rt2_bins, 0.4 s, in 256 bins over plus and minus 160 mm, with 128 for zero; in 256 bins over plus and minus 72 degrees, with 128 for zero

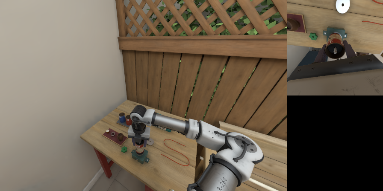R 594 54 131, 0 0 -100, -8 -100 0, 51. Base. Camera 260 6 648, 86 6 -51, 7 -100 0

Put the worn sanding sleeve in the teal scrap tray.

0 129 128 189 128 128 128 144 128 128 128
